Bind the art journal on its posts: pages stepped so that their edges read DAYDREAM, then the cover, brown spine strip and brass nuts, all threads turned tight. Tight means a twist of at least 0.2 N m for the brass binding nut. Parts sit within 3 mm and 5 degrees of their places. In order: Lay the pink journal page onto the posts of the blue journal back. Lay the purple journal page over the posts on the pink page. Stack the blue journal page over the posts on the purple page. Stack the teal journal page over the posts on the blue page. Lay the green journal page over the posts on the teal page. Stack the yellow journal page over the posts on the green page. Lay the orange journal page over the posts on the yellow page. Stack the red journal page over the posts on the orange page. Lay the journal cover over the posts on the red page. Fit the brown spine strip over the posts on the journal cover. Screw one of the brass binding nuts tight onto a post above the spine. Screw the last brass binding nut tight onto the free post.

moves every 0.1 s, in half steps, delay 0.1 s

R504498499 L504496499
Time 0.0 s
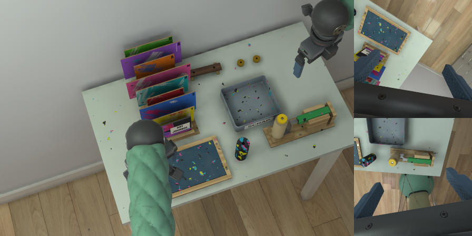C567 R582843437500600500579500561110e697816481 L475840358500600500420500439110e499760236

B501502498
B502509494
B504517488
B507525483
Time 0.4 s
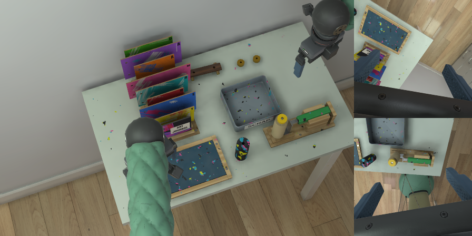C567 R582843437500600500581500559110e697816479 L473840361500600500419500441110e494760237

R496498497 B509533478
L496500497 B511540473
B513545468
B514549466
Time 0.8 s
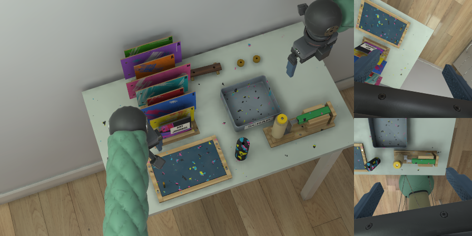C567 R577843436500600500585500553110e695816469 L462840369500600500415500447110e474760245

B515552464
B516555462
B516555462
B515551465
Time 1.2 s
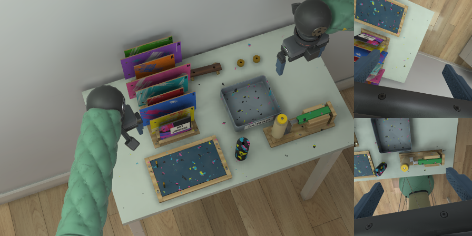C567 R570843436500600500590500543110e691816456 L448840383501600500410500457110e446760258

B514549466
B512545469
B511540472
B509532477
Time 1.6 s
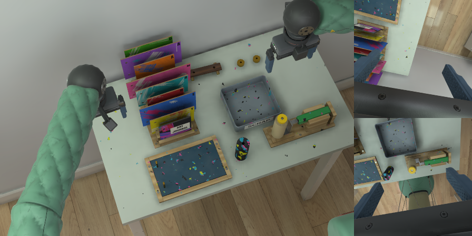C567 R565843437500600500594500534110e688816445 L438840395500600500406500466110e425759271

B507526482
B505518488
B503510494
hold
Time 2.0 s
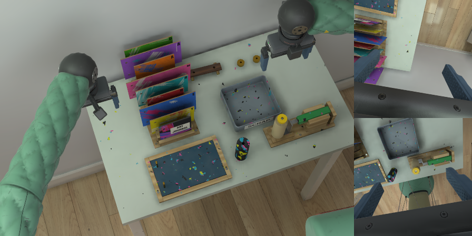C567 R562843438500600500595500530110e686816441 L434840401500600500405500470110e416759278

hold
hold
hold
hold
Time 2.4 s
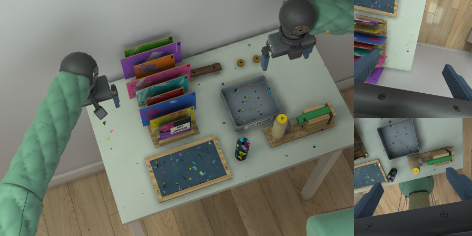C567 R563843438500600500595500530110e685816441 L435840401500600500405500470110e415760277

R500498498 L500498498
L502496498
L500494498502500502500
L496494499504502503500
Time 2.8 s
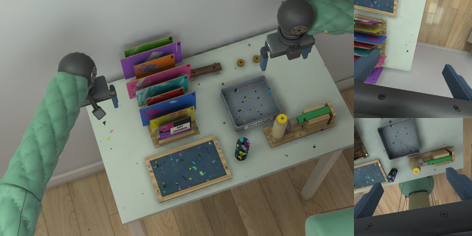C567 R562843438500600500595500530110e685816441 L434840401500600500405500470110e415760277

L490496501506502503500
L482498502508502503500e499502506
L477496503510502503500e500500502
L475494505511502506500e498502500
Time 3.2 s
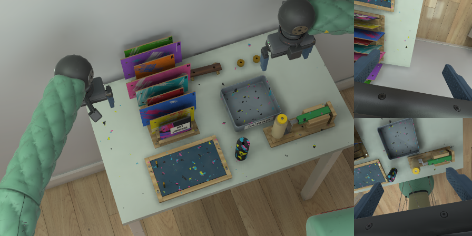C567 R562843438500600500595500530110e685816441 L430840402498600506404500472110e415761274

L471494504515502508500e497504495
L465494503515504508500e495508491
L461492505517506508500e493510489
L459492506519506511500e493510489
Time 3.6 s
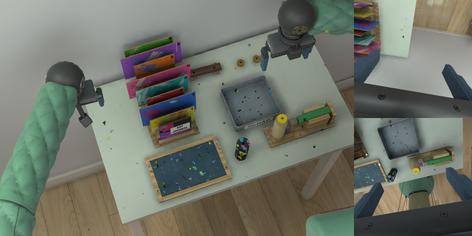C567 R563843438500600500595500530110e685816441 L422840403493598517403498474110e414763269

L455492506519506511500e494510487
L451490505520508513500e494514485
L449488507522508515500e493516481
L449486507522510515500e493518481
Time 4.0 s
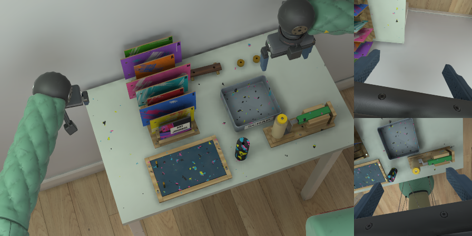C567 R562843438500600500595500530110e685816441 L411838405486593533403492479110e412766262

L447486505524510515500e491520479
L445486505526512518500e489524476
L447484505524514519500e489524478
L449484505523514521500e489528478
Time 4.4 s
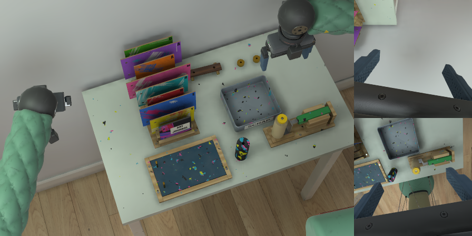C567 R562843438500600500595500530110e685816441 L399836407479584550402484486110e410772253

L451480505525516522500e489530476
L455480504527518524500e487534474
L459480503527518526500e487536476
L465482503527520526500e487540478
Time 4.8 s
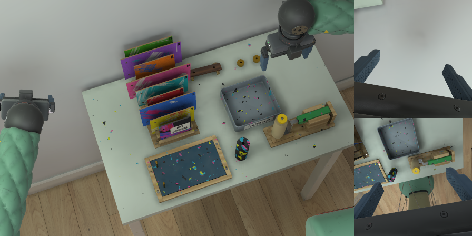C567 R562843438500600500595500530110e685816441 L388833409474568568405469494110e408780245

L469480504526522528500e485546480
L477480505524522528500e484548482
L483482504524522530500e482554485
L491484505526524532500e482556485
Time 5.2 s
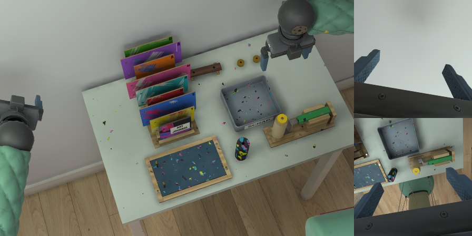C567 R562843438500600500595500530110e685817441 L382829410475548584413450502110e406789237

L499482504526526532500e481558489
L507484505524528534500
L512482504523526536500
L518482504523526536500
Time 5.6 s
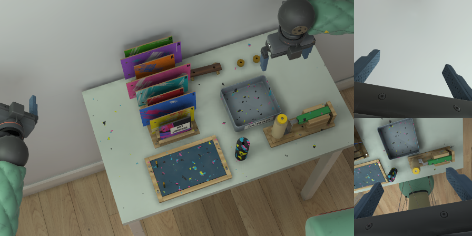C567 R562843438500600500595500530110e685816441 L382826411484526595430429507110e404800233

L520482503523526536500
L520482501523524537500
L524482501523524539500
L524482499521522539500
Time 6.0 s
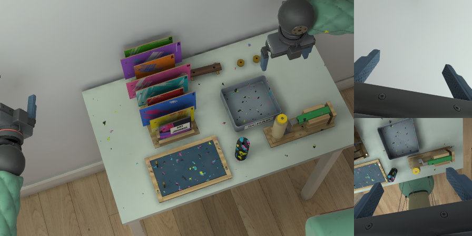C567 R562843438500600500595500530110e685817441 L386823412498506600454411504110e401813231

L524484499519522539500
L526486500521520541500
L529488498521520541500e486552516
L532490500519520541500e485552522
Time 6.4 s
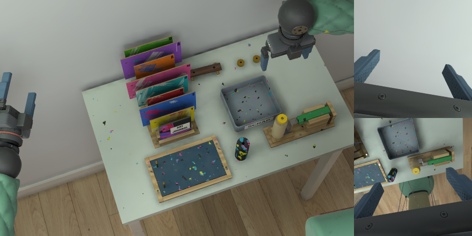C567 R563843438500600500595500530110e686817441 L391821413514493599483402495110e399821232

L534494501519520541500e484550526
L538496501519520541500e484550528
L540500501519520541500e486542530
L546504502519522541500e485540534
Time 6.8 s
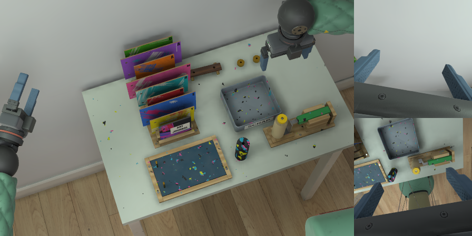C567 R562843438500600500595500530110e686816441 L399821413532486594512403481110e397829236

L544508502517520539500e487536537
L546510502517520541500e485536538
L548512503517522541500e484536540
L548512503517522541500
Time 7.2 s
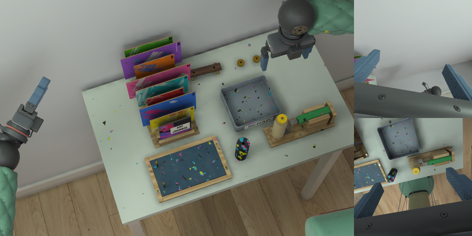C567 R563843438500600500595500530110e685817441 L408823414551487585536414465110e395835241

L544516502515522538500
L544520502515522538500
L544520500515522536500e490524545
Re492500503 L542520500513522536500e490518545
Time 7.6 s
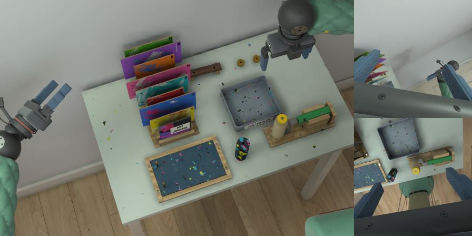C567 R562843438500600500595500530110e686816441 L417828415567494574552432449110e393839248

Re492502501 L538522499513522536500e490514545
L540524501515524538500
L542526502516526543500
L542528502514528542500
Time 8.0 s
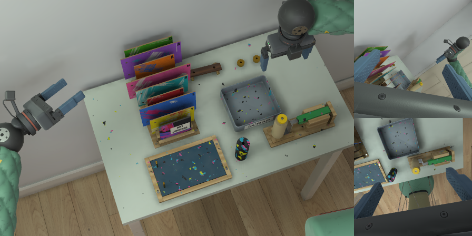C567 R562843438500600500595500530110e686816441 L424834415577505564558451434110e392841254

L532526500509524536500e491502549
Re491508505 L522522499510520530500e496498542
L523520497510520530500e492496541
L521520497508518529500e494500542
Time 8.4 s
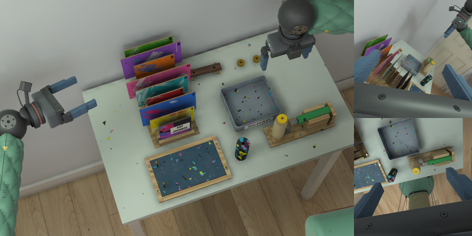C567 R563843438500600500595500530110e686816441 L430840416584520551555471422110e391841261

L514518498507518525500e493498535
L512520498505518523500e495498540
L510516497505516523500e497500538
L508514497505514523500e495498534
